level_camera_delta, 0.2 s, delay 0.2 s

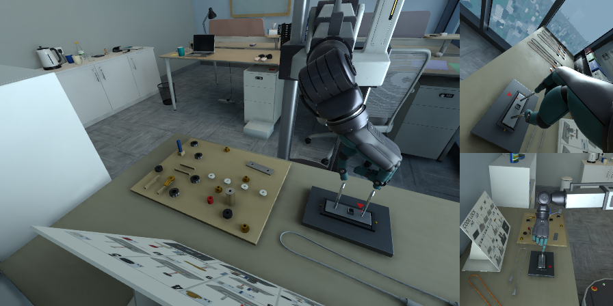R 256 313 316, -1 100 1, 89 2 -46, 24, tips 15 18 122, 15 78 123, 7 36 87, -8 31 78, -18 32 70. Base. Camera 443, -3 59 81, 100 6 0

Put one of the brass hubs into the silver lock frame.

R476495498501507499492t500509500i500497499m500500500r500500500l500500500 B500500500
